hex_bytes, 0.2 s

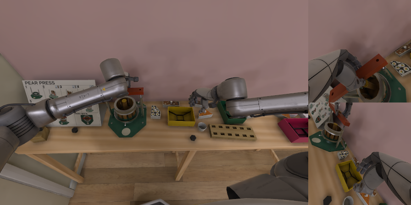R 219 541 447, 0 100 -1, -52 0 85, 39, tips 14 23 134, 25 78 136, 7 78 135, -11 79 131. L -148 505 535, -3 100 0, 1 0 -100, 29, tips 15 -29 134, 25 -74 135, 6 -74 135, -11 -74 131. Base. Head -15 48. Camera 1598, 0 75 66, 100 0 0

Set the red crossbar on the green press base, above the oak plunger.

7FC8008028008008009F280080080080080080080080080080080080080780283F7FF7D6804DC0800800800800800800800800800800800800800800800800800
